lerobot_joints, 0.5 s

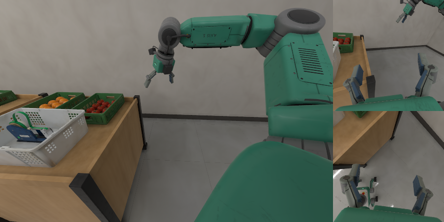R joints 155 56 41 111 102 74 57, 505 -404 399, 41 -10 -91, -25 -97 0, 114. L joints 143 43 23 130 78 -32 45, 439 116 351, 28 -94 -18, -87 -33 37, 116. Torso joints 304. Base. Head -45 32. Camera 108 -61 570, 60 -60 -52, -70 -71 0
{"right_j1.pos": 155.2, "right_j2.pos": 55.6, "right_j3.pos": 40.8, "right_j4.pos": 110.6, "right_j5.pos": 102.0, "right_j6.pos": 74.3, "right_j7.pos": 57.4, "right_grip.pos": 98, "left_j1.pos": 143.2, "left_j2.pos": 43.0, "left_j3.pos": 23.0, "left_j4.pos": 129.7, "left_j5.pos": 78.2, "left_j6.pos": -32.3, "left_j7.pos": 44.8, "left_grip.pos": 100, "t1.pos": 303.7, "forward.pos": 0.0, "left.pos": 0.0, "turn_left.pos": 0.0, "pan.pos": -44.6, "tilt.pos": 31.5}

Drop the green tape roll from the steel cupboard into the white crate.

{"right_j1.pos": 155.3, "right_j2.pos": 55.3, "right_j3.pos": 40.9, "right_j4.pos": 110.8, "right_j5.pos": 102.1, "right_j6.pos": 74.4, "right_j7.pos": 57.7, "right_grip.pos": 98, "left_j1.pos": 143.4, "left_j2.pos": 43.3, "left_j3.pos": 22.7, "left_j4.pos": 129.8, "left_j5.pos": 78.0, "left_j6.pos": -32.4, "left_j7.pos": 44.8, "left_grip.pos": 100, "t1.pos": 303.7, "forward.pos": -47.9, "left.pos": -148.6, "turn_left.pos": -12.0, "pan.pos": -44.4, "tilt.pos": 31.6}
